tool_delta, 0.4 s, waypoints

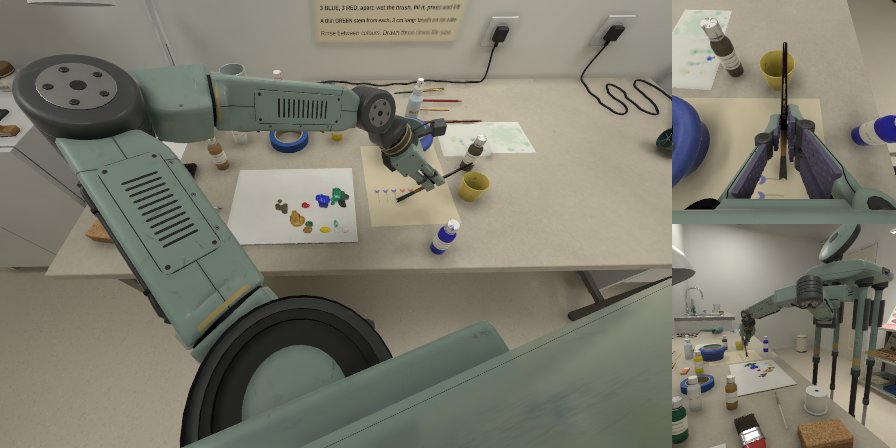R 220 456 416, 67 74 3, 5 0 -100, 8. Base. Head -20 57. Camera 534, 0 84 54, 100 0 0

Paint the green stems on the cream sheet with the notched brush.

R511492496500500500492 B500500500
